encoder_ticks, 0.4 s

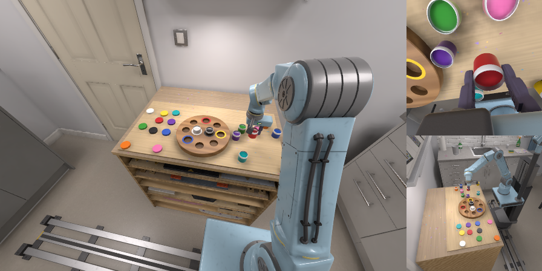R joints -17 26 -12 103 -10 60 -12, 541 72 93, 0 -1 -100, -1 -100 1, 38. Torso joints 455. Base. Camera 18 199 583, 67 12 -73, 18 -98 0
1852,2342,1917,3220,1929,2735,1906,38,455,0,0,2048

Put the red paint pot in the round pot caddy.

1760,2404,1913,3058,1897,2860,1963,0,455,0,0,2048
